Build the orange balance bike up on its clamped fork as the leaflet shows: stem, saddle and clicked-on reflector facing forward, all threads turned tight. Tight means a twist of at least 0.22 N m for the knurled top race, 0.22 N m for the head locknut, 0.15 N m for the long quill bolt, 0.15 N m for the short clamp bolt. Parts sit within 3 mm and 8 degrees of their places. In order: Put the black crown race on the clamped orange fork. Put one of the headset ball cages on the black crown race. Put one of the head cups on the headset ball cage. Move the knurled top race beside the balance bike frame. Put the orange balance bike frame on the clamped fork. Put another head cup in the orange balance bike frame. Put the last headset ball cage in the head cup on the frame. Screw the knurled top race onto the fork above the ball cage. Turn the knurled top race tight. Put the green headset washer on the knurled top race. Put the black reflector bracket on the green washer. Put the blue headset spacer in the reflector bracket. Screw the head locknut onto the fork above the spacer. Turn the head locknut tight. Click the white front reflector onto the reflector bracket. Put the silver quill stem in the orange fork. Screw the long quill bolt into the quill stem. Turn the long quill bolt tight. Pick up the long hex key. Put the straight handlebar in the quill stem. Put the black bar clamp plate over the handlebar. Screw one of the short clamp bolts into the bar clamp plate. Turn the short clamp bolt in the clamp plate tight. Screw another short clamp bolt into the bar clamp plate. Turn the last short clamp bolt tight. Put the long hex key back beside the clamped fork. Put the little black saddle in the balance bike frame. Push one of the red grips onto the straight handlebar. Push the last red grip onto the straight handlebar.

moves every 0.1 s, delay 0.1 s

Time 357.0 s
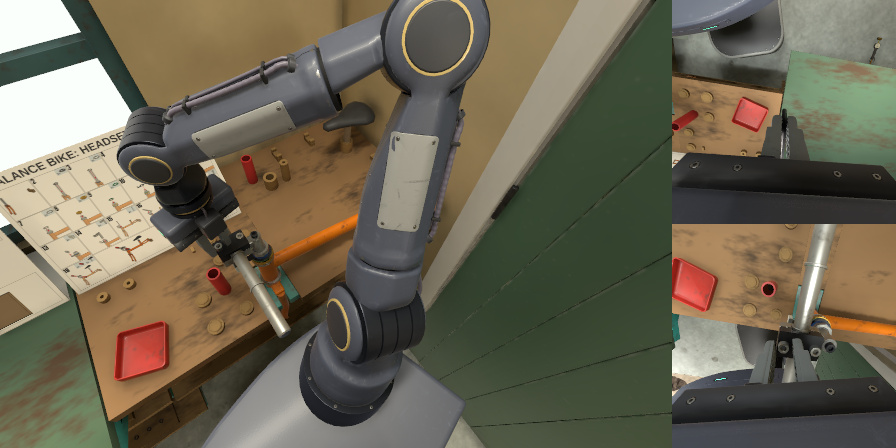C556 R444622324500600500565500576020e518538333 L392609252500600500422500438005e429532186

hold
hold
hold
hold
R501499499501522500500
R501499499501544500500
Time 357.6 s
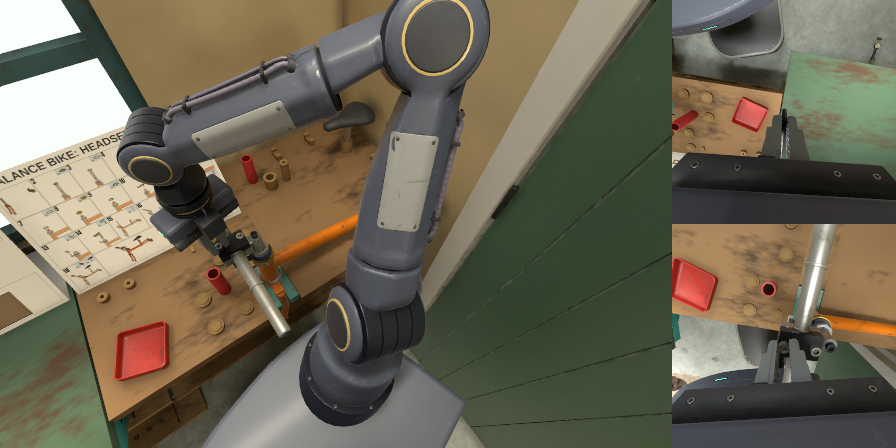C556 R444622324500600500568500573012e518538334 L392609252500600500422500438005e429532186

R501500499500552501500
R501500499500553501500
R501499499500554500500
R501499499500554500500
R501499499500554500500
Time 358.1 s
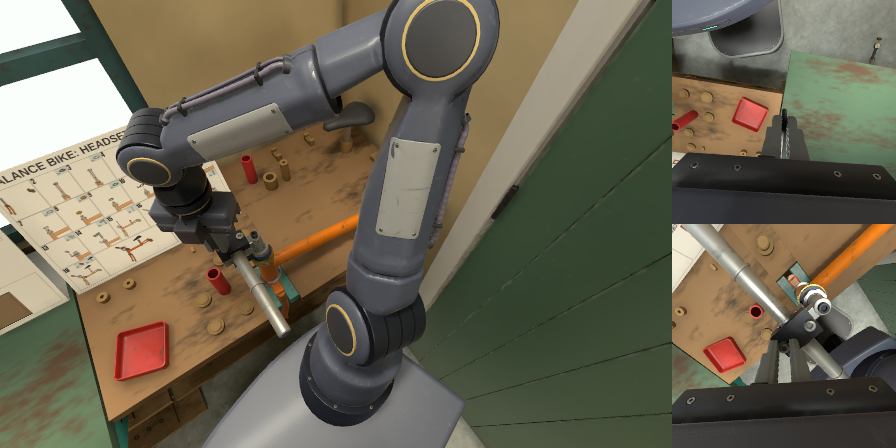C556 R444622324500600500599500485012e517535328 L392609252500600500422500438005e429532186

R501499499500553500500e499499498
R501499499500552500500
R501499499500553500500
R501499499500553500500
R501499499500553500500
